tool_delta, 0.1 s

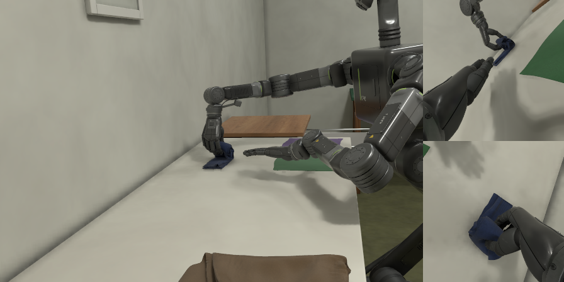R 10 397 1657, 17 89 42, -34 45 -83, 16, tips 15 29 125, 21 60 126, 4 60 125, -13 55 121, -28 56 109. L 168 431 1401, -42 87 24, 64 48 -60, 30, tips 55 -104 74, 26 -144 97, 4 -153 102, -18 -145 97, -40 -123 85. Base. Camera 1227, -1 21 98, 100 7 0

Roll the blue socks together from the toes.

R501509499509497496496t500503499i500498500m500499499r500499500l500500500 L500500500t500500500i500500500m500500500r500500500l500500500 B500500500
